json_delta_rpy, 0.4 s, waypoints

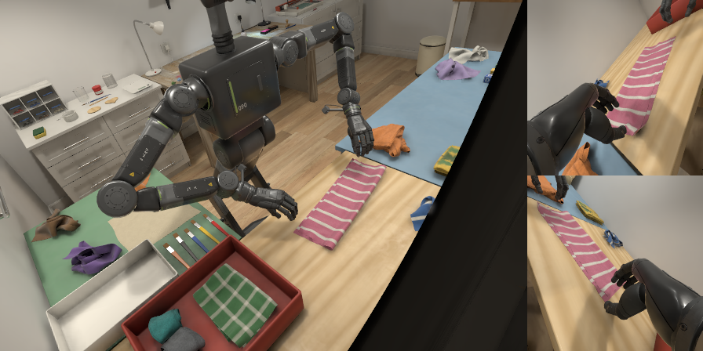R 307 -131 871, 28 21 -94, 74 58 35, 40, tips 15 20 124, 21 74 125, 4 75 125, -13 75 122, -28 77 109. L 305 281 867, 28 -21 -94, -74 58 -35, 40, tips 15 -19 124, 21 -74 126, 4 -75 125, -12 -75 122, -27 -77 109. Base. Camera 845 -559 1619, -63 44 -64, 67 72 -17

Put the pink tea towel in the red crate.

{"right": {"position": {"x": 13.9, "y": 8.9, "z": 2.0}, "rotation": {"roll": -0.7, "pitch": 0.9, "yaw": 2.9}, "grip": 0.47, "thumb": {"thumb_x": 0.0, "thumb_y": -3.0, "thumb_z": 0.0}, "index": {"index_x": 0.0, "index_y": 3.0, "index_z": 0.0}, "middle": {"middle_x": 0.0, "middle_y": 3.0, "middle_z": 0.0}, "ring": {"ring_x": 0.0, "ring_y": 3.0, "ring_z": 0.0}, "little": {"little_x": 0.0, "little_y": 3.0, "little_z": 0.0}}, "left": {"position": {"x": 4.5, "y": -6.9, "z": 0.0}, "rotation": {"roll": 0.6, "pitch": 0.3, "yaw": -3.0}, "grip": 0.48, "thumb": {"thumb_x": 0.0, "thumb_y": 3.0, "thumb_z": 0.0}, "index": {"index_x": 0.0, "index_y": -3.0, "index_z": 0.0}, "middle": {"middle_x": 0.0, "middle_y": -3.0, "middle_z": 0.0}, "ring": {"ring_x": 0.0, "ring_y": -3.0, "ring_z": 0.0}, "little": {"little_x": 0.0, "little_y": -3.0, "little_z": 0.0}}}
